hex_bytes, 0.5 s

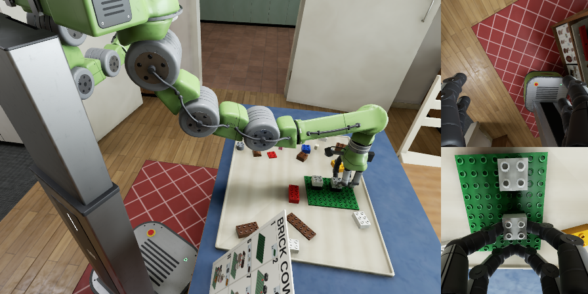R 417 667 610, 0 100 0, 12 0 99, 24, tips 18 -19 145, 18 21 145, -18 4 146, -18 -5 146. L -349 583 1234, 0 100 0, 81 0 -59, 126, tips 18 74 147, 18 -74 147, -18 -74 147, -18 74 147. Base. Camera 1580, 1 65 76, 100 -1 0

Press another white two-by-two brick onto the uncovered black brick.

8047FF7FC8008008004808054579087F3C2E98C800CE2A008002F39E37FC7FC7FF800800800000800800800800800800800800800800800800800800800
